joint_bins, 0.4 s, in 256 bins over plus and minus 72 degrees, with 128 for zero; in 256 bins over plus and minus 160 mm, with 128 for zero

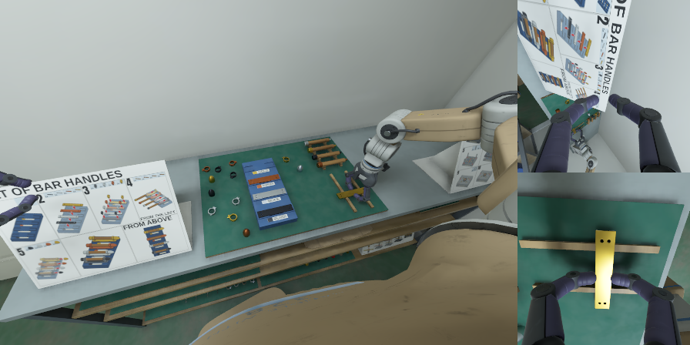R joints 82 72 -115 85 -56 0 -66, 305 -541 821, 0 0 -100, -98 19 0, 18, tips 0 -18 129, 0 17 130. L joints 120 71 -108 119 -45 6 -47, 462 271 1130, 55 -51 -67, 77 0 64, 14, tips 0 16 146, 0 -15 147. Torso joints 552. Base. Head -26 49. Camera 87 -35 1419, 59 -29 -75, -44 -90 0

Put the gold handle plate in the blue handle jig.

131 130 129 130 125 128 128 7 128 128 128 128 127 128 128 128 128 128 128 128 128 28 128 128 128 128 128 128 128 128 128 128 128 128
